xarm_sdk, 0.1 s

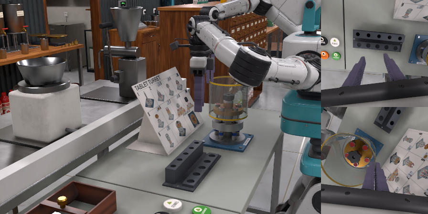R 430 25 264, -3 -1 -100, 91 40 -3, 4. L 360 325 248, 0 0 -100, 26 -97 0, 54. Base. Camera -76 1468 614, 43 -85 -29, -89 -45 -2
right.set_servo_cartesian([430.0, 25.4, 264.2, -178.2, -0.2, 113.8])
right.set_gripper_position(25)
left.set_servo_cartesian([359.9, 325.3, 248.5, 179.8, 0.1, 14.9])
left.set_gripper_position(357)
base.move(0.0, 0.0, 0.0)

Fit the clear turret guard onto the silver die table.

right.set_servo_cartesian([429.6, 24.6, 222.2, -177.7, -0.2, 113.9])
right.set_gripper_position(3)
left.set_servo_cartesian([360.2, 325.1, 248.7, 179.8, 0.1, 14.9])
base.move(0.1, 0.0, 0.0)
